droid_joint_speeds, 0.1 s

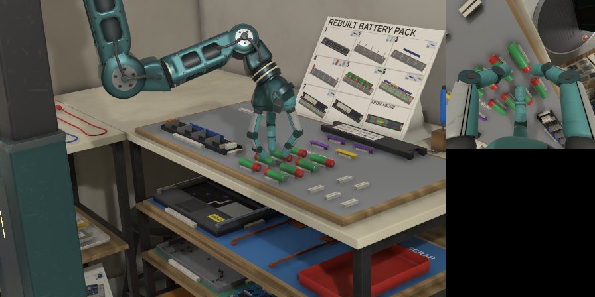R joints 20 0 106 -27 -78 -139, 382 -161 80, -4 0 -100, -46 89 2, 36, tips 0 -26 152, 23 13 153, -23 13 153. Torso joints 822. Base. Camera -549 -1343 594, 53 79 -32, 81 -58 -6

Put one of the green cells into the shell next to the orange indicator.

[0.10, -0.02, -0.17, 0.06, 0.24, -0.03, 0.76, 0.000, 0.000, 0.000, 0.000, 0.000, 0.000, 0.000, 0.000, 0.000, 0.000, 0.000, 0.000, 0.00]
